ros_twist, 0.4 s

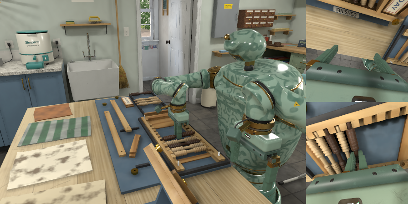R 420 -37 923, -3 0 -100, 0 -100 0, 11. L 415 378 1040, 0 0 -100, 0 -100 0, 110. Base. Camera 803 748 1420, -30 -88 -37, -94 33 -1

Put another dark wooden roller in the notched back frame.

right_twist: {linear: {x: -0.003, y: -0.001, z: -0.025}, angular: {x: 0.00, y: -0.08, z: 0.00}}
right_gripper: {position: 0.000}
left_twist: {linear: {x: 0.000, y: 0.000, z: 0.000}, angular: {x: 0.00, y: 0.00, z: 0.00}}
left_gripper: {position: 0.110}
cmd_vel: {linear: {x: 0.000, y: 0.000}, angular: {z: 0.000}}
